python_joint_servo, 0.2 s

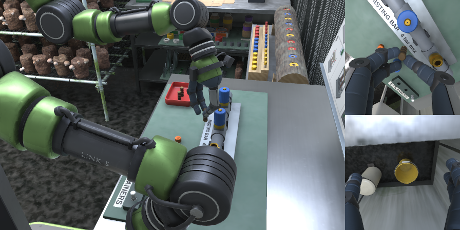R joints 5 45 32 -3 -116 -5, 625 -271 88, 0 0 -100, 100 0 0, 126, tips 0 -75 146, 12 74 147, -12 74 147. L joints -6 22 80 24 -74 139, 643 127 145, -4 4 -100, 69 -72 -5, 3, tips 0 10 145, 12 -12 147, -12 -8 145. Torso joints 829. Base. Camera 728 -549 617, -20 79 -58, 98 21 -4
right.servo_j([0.081, 0.779, 0.551, -0.058, -2.025, -0.088])
right.gripper.move(0.126)
right.move_thumb(0.000, -0.075, 0.146)
right.move_index(0.012, 0.074, 0.147)
right.move_middle(-0.012, 0.074, 0.147)
left.servo_j([-0.097, 0.389, 1.394, 0.422, -1.283, 2.417])
left.gripper.move(0.003)
left.move_thumb(0.000, 0.010, 0.145)
left.move_index(0.012, -0.012, 0.147)
left.move_middle(-0.012, -0.008, 0.145)
torso.move(0.829)
base.move(0.000, 0.000, 0.000)

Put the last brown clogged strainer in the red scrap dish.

right.servo_j([0.081, 0.781, 0.547, -0.058, -2.023, -0.088])
left.servo_j([0.019, 0.317, 1.501, 0.467, -1.369, 2.329])
left.gripper.move(0.000)
left.move_thumb(0.000, 0.007, 0.143)
left.move_index(0.012, -0.006, 0.145)
left.move_middle(-0.012, -0.007, 0.145)
